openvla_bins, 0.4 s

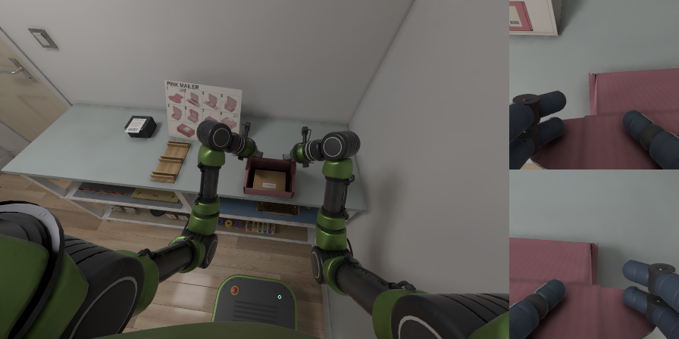R 169 -46 711, 8 5 100, 99 -7 -8, 45, tips 0 -31 146, 12 31 147, -12 30 147. L -30 -66 725, 5 5 100, 96 26 -6, 44, tips 0 31 146, 12 -30 146, -12 -30 146. Base. Head 7 54. Camera 1586, 0 -58 -81

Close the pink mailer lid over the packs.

124 173 135 142 130 132 90 128 128 128 128 128 128 128 128 128 124 173 135 142 129 124 90 128 128 128 128 128 128 128 128 128 128 128 128 128 128
